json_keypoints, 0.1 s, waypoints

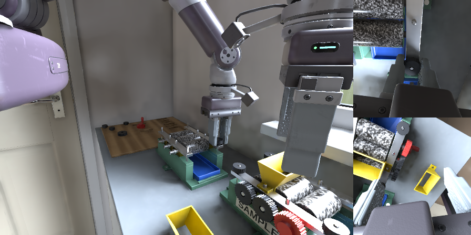R 401 -303 211, 0 0 -100, -81 -58 0, 94. L 496 -63 103, 0 1 -100, 99 -15 0, 24. Base. Camera 177 -414 304, 45 85 -28, 88 -47 0
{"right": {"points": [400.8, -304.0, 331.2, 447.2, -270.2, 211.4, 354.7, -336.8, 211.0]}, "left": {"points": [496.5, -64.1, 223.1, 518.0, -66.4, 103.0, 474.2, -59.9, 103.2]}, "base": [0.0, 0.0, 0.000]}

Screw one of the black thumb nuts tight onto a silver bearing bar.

{"right": {"points": [401.4, -303.1, 331.4, 447.2, -269.1, 211.4, 355.1, -336.2, 211.4]}, "left": {"points": [497.2, -63.9, 222.8, 511.5, -70.1, 102.7, 481.1, -56.6, 102.9]}, "base": [-0.2, 0.0, 0.000]}
